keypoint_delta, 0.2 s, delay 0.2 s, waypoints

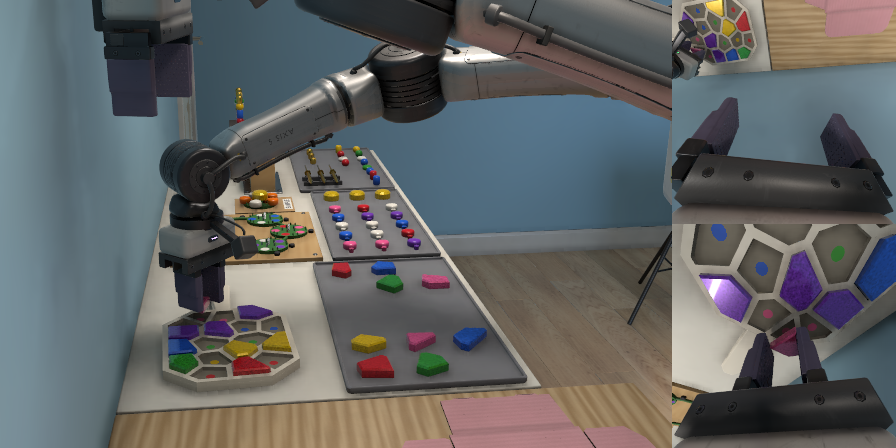R -183 452 1094, 0 100 0, -58 0 -82, 29. L -170 134 819, 0 100 0, -14 0 -99, 94. Base. Camera 1345, 0 31 95, 100 0 0

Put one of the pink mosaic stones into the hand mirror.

R502509500496499494505499507 L500500500 B500499500
